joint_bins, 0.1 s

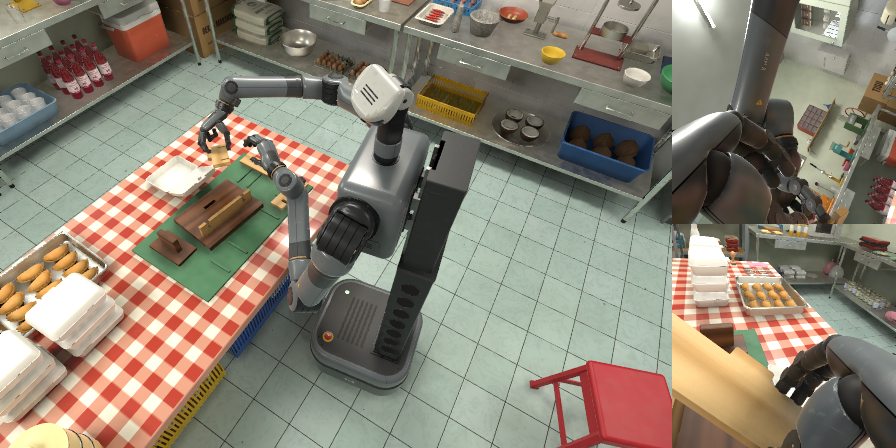R joints 66 48 -54 70 109 -62 -8, 676 -111 965, -30 34 -89, 74 67 0, 50, tips 16 11 124, 26 78 125, 6 77 124, -13 42 57. L joints 14 14 -54 112 -50 -35 38, 522 -112 1004, 85 -18 -50, -31 59 -74, 33, tips 17 -22 123, 26 -72 125, 6 -72 125, -15 -72 121. Torso joints 637. Base. Camera -90 713 1920, 21 -57 -80, -93 -38 2

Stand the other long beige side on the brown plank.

127 126 127 127 128 132 142 93 128 128 128 128 128 128 128 128 128 128 128 128 130 130 132 125 131 132 129 89 128 128 128 128 128 128 128 128 128 128 128 128 128 128 128 128
